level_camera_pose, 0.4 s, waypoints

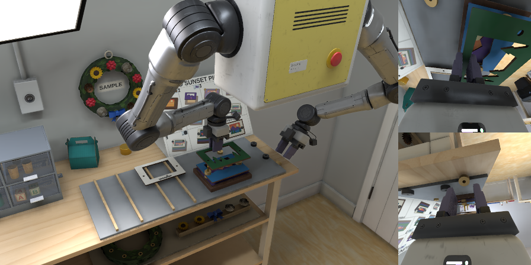R 340 762 1139, -51 81 -29, 49 0 -87, 36. L 69 706 1093, 0 100 0, 48 0 -88, 13. Base. Camera 814, 1 51 86, 100 -1 0
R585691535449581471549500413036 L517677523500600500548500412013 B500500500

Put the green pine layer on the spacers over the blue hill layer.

R584691534449581471549500413036 L517678523500600500548500413000
